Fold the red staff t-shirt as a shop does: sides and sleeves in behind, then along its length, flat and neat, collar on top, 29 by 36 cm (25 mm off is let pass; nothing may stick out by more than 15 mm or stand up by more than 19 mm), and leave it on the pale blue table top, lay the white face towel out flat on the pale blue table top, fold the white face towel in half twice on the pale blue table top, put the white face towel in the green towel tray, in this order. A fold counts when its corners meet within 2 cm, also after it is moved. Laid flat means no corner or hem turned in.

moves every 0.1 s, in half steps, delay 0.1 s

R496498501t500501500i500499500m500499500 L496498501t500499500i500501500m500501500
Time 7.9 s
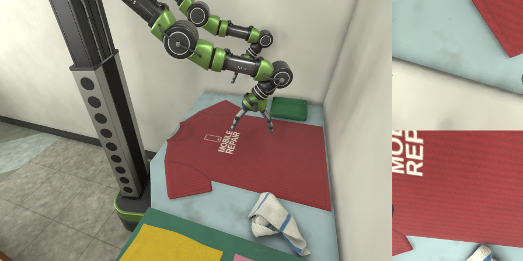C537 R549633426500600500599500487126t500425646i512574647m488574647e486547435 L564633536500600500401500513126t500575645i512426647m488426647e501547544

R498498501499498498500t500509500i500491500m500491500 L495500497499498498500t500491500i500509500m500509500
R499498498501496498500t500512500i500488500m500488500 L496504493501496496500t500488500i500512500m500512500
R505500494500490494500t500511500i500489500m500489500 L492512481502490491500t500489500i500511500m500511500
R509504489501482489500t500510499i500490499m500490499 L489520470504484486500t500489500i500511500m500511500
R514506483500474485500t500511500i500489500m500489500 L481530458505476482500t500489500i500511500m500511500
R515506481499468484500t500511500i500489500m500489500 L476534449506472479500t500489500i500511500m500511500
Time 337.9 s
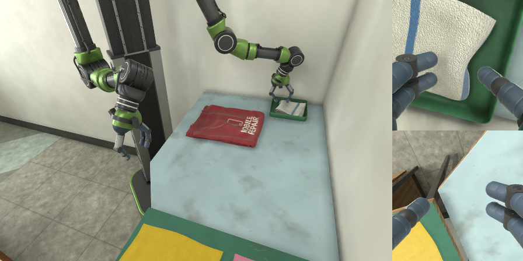C537 R446616381500600500557500582056t500463645i512536647m488536647e397579456 L609652512522597491409524535039t500529646i512472647m488472647e530570513

L533460478481498491500
L539466469480498496500
L543474464481500499500
L545480463480500502500
L547482461480500502500
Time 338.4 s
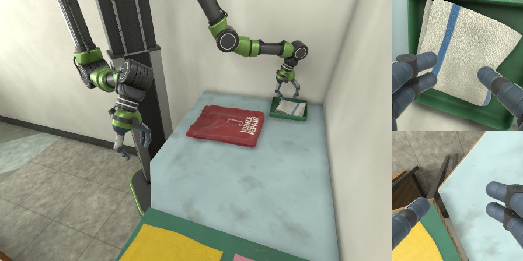C537 R446616381500600500557500582056t500463645i512536647m488536647e397579456 L616645507525594478410531531039t500529646i512472647m488472647e533569514

L545484463482500501500
L535486471486500502500
L523490479490500501500
L511492488
hold
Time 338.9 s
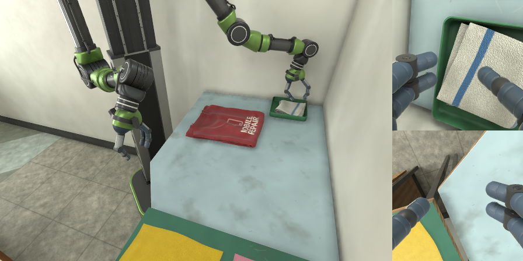C537 R446616381500600500557500582056t500463645i512536647m488536647e397579456 L625643499524592468410533527039t500529646i512472647m488472647e544562513

L500496500498500501500
hold
hold
hold
L498498499500494500500
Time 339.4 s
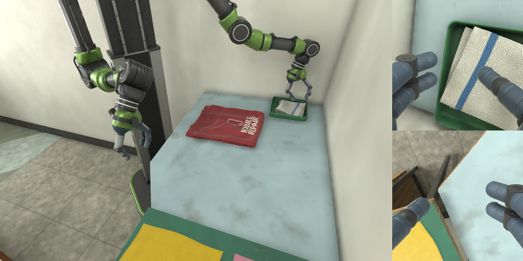C537 R446616381500600500557500582056t500463645i512536647m488536647e397579456 L626642498524591466410533527039t500529646i512472647m488472647e546561513

L498498499501488502500
L497500497499478504500
L499502496500468506500
L501502496498460507500
L503502495498456507500
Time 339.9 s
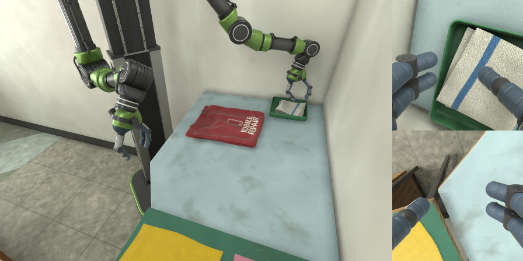C537 R446616381500600500557500582056t500463645i512536647m488536647e397579456 L626643498525592469407531517039t500529646i512472647m488472647e546561513

L503502495498456509500
L501504496498456509500
L502502493498456509500
L502502493498456507500
L502502493498456507500
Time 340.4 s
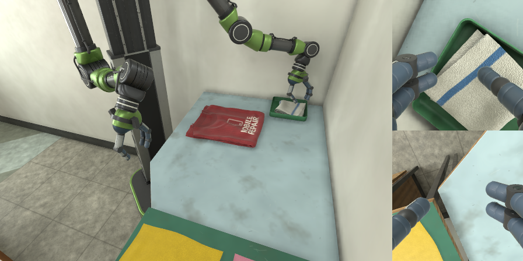C537 R446616381500600500557500582056t500463645i512536647m488536647e397579456 L627644497528593477404525486039t500529646i512472647m488472647e546561513

L501502496498456509500
L501502496498456509500
L503502495498456509500
L503502495498458507500
L502502493498458507500
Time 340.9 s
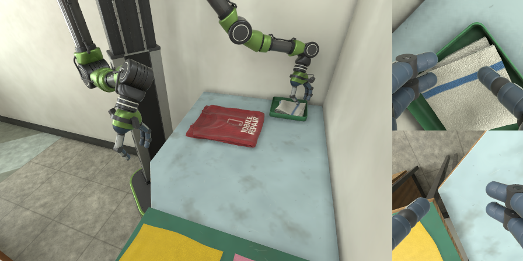C537 R446616381500600500557500582056t500463645i512536647m488536647e397579456 L628645496528595485412520456039t500529646i512472647m488472647e545561513

L502502493498456507500
L503502495498456509500
L503502495498456509500
L503502495498456509500
L503504495498456507500
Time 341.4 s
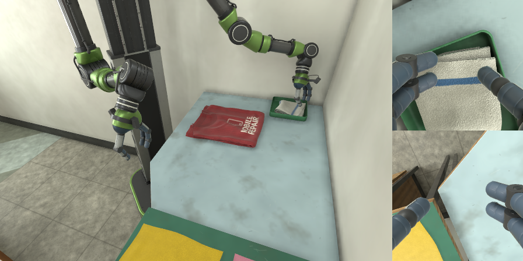C537 R446616381500600500557500582056t500463645i512536647m488536647e397579456 L629646495526596493429514431039t500529646i512472647m488472647e545561513

L503504495498456507500
L503502495498456507500
L503502495498458507500
L501500496498466507500
L499500498499476504500
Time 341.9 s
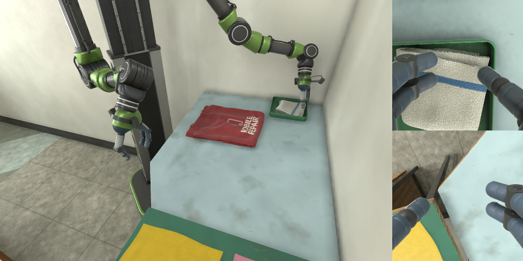C537 R446616381500600500557500582056t500463645i512536647m488536647e397579456 L630647494522598500454510412039t500529646i512472647m488472647e545562512

hold
hold
hold
hold
L498498501500496500500
L496498501498492501500
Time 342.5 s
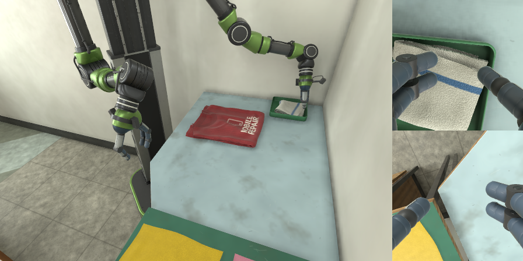C537 R446616381500600500557500582056t500463645i512536647m488536647e397579456 L630647493519598502464509407039t500529646i512472647m488472647e545562512

L495500504496482501500
L491502505497474503500
L490504507497466503500
L488504508495462504500
L486506510495458504500
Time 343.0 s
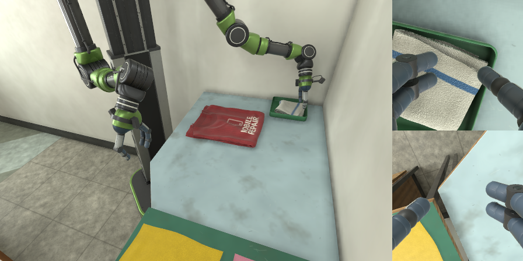C537 R446616381500600500557500582056t500463645i512536647m488536647e397579456 L630648494517598503479506402039t500529646i512472647m488472647e542563512

L488504510495456504500
L488506510495456504500
L488506508493456504500
L488506508493456504500
L488506510493456506500
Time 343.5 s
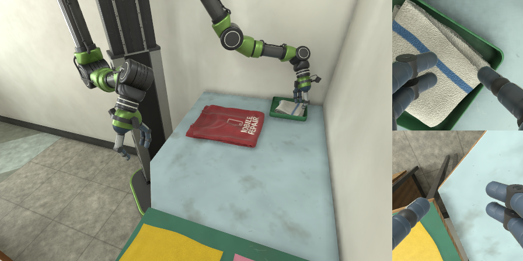C537 R446616381500600500557500582056t500463645i512536647m488536647e397579456 L627650496513599503510502401039t500529646i512472647m488472647e537567513

L488506510495456506500
L486506510495458504500
L488506508495458504500
L488506508495456504500
L488506510495456504500
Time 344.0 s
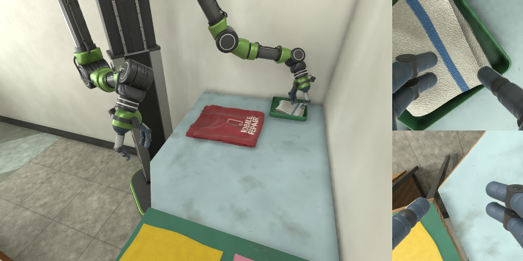C537 R446616381500600500557500582056t500463645i512536647m488536647e397579456 L625652498508600503540499409039t500529646i512472647m488472647e532570513

L488506510495456504500
L486506510495456504500
L488506510495456504500
L488508510495456506500
L488510510497456505500
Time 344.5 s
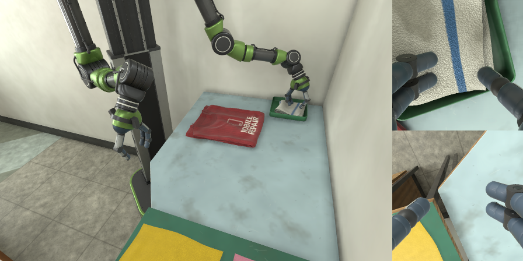C537 R446616381500600500557500582056t500463645i512536647m488536647e397579456 L623653500504600501568498426039t500529646i512472647m488472647e527572513

L488512510497456505500
L488518510499458504500
L488526510501462504500
L490532509501468504500
L493530506
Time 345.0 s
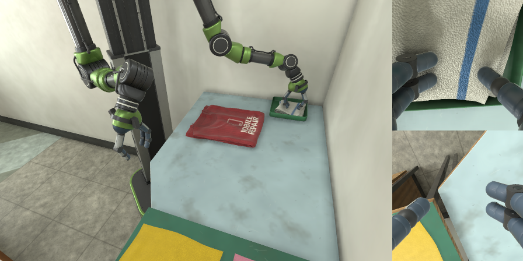C537 R446616381500600500557500582056t500463645i512536647m488536647e397579456 L621657501500600500587500450039t500529646i512472647m488472647e524573513

L497524503501490502500
L496514501
hold
L496504501
hold
